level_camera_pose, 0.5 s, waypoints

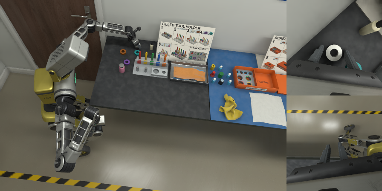R -203 1205 458, 0 100 0, -99 0 -13, 25. L 34 1370 1284, 37 91 20, 48 -1 -88, 66. Base. Camera 1387, 5 87 49, 100 -6 0
R449801365500600500401500487025 L508843571537591520548499412066 B500500500

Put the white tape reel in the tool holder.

R449801365500600500401500485025 L509842571537591520548500412058
